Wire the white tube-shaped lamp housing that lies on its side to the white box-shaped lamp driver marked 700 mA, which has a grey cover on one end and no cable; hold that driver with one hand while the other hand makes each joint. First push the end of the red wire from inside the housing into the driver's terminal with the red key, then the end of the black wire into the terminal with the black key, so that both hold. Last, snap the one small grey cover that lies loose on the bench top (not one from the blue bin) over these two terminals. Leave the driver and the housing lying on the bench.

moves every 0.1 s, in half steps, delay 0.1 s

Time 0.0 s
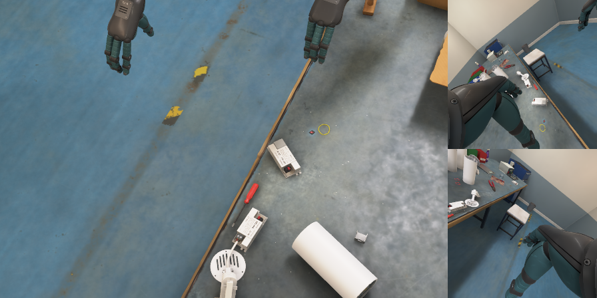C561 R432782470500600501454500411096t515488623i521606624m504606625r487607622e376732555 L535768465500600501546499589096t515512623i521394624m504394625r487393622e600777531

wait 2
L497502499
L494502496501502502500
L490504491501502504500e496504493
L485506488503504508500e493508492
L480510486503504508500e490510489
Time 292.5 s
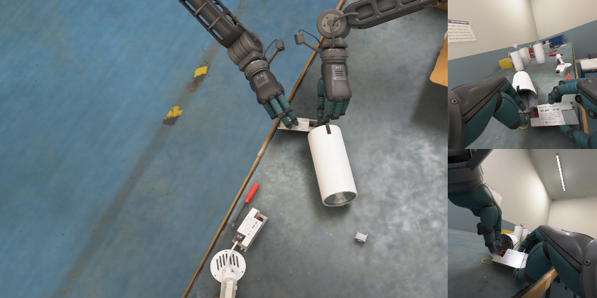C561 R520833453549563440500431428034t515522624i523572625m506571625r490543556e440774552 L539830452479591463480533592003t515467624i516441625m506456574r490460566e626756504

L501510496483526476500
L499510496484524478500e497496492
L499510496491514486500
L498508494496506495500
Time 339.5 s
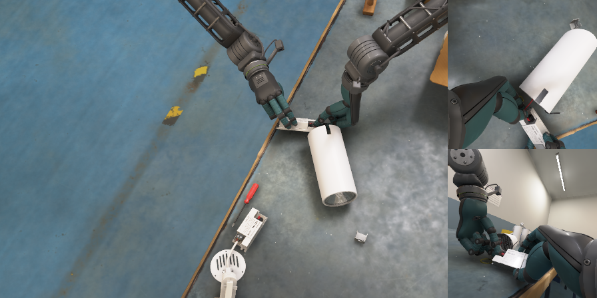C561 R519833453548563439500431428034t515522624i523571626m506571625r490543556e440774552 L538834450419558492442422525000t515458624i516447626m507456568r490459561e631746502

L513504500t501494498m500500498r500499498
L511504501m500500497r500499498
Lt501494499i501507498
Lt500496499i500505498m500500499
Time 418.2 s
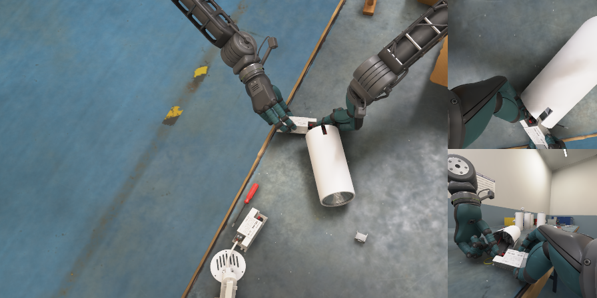C561 R519834453559569459494453412034t515523624i523573625m507572625r490543556e437772551 L540834449419558509442418503000t515459625i517447626m507456575r490460566e627744496

Lm500500497r500500497
hold
Lm500500497r500500497
Lm500500497r500499498
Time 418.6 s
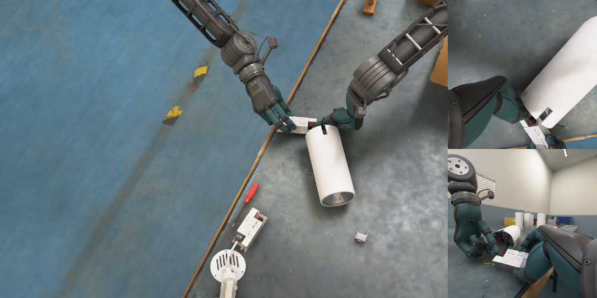C561 R519834453559569459494453412034t515523624i523573625m507572625r490543556e437772551 L540834449419558509442418503000t515460625i517449625m507456571r490459563e627744496

Lm500500497
hold
L494500502r500500499
L489500504
L489500504t500494498
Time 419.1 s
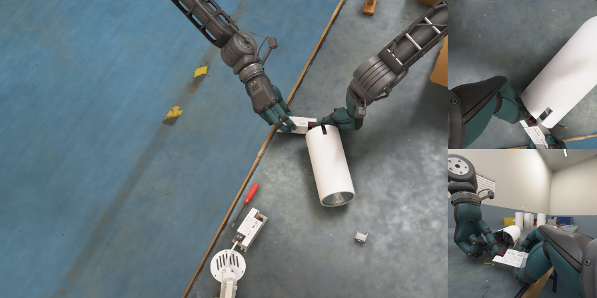C561 R519835453559569459494453412034t515523624i523573625m507572625r490543556e437772551 L540834449419558509442419503000t515459625i517449625m507456569r490459561e627744496

hold
hold
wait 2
L484498503
L477496506
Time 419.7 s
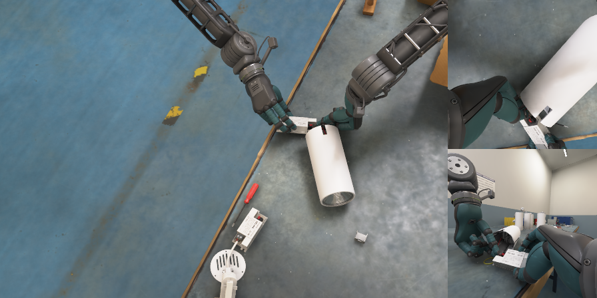C561 R519835453559569459494454412034t515523624i523573625m507572625r490543556e437772551 L540834449419558509442419503000t515459625i517449626m507456569r490459561e627744496

L477496506
L488498502
L502502499
L512504498
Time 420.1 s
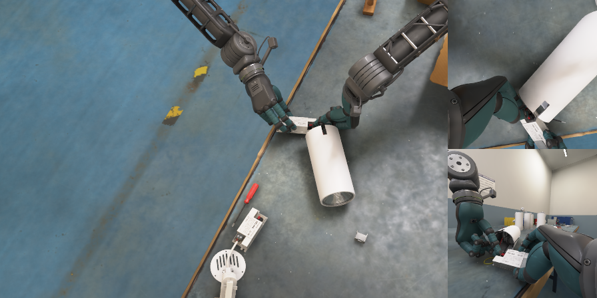C561 R519835453559569459494454412034t515523624i523573625m507572625r490543556e437772551 L538834449419558509442419503000t515458624i517448626m507456569r490459561e626745495

L512504498
hold
hold
L503500501
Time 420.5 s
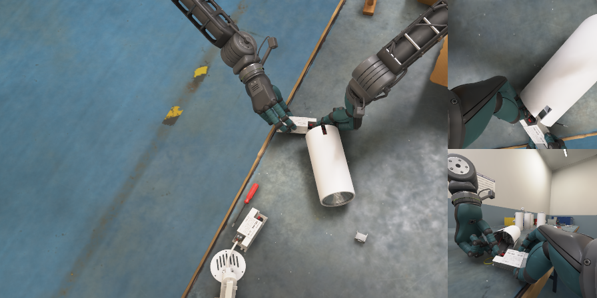C561 R519834453559569459494453412034t515523624i523573625m507572625r490543556e437772551 L540834449419558510442418503000t515458624i517448626m507456569r490459561e627744496

hold
hold
hold
hold
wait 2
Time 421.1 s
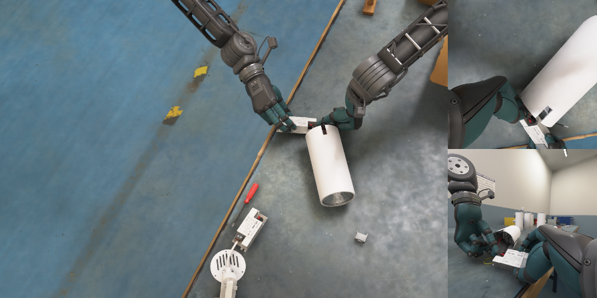C561 R519834453559569459494453412034t515523624i523573625m507572625r490543556e437772551 L540834449419558509442418503000t515458624i517449626m507456569r490459561e627744496

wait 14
L504502501
Rt496530490i499480495m499482493 L507502502
L511502502
L513500502
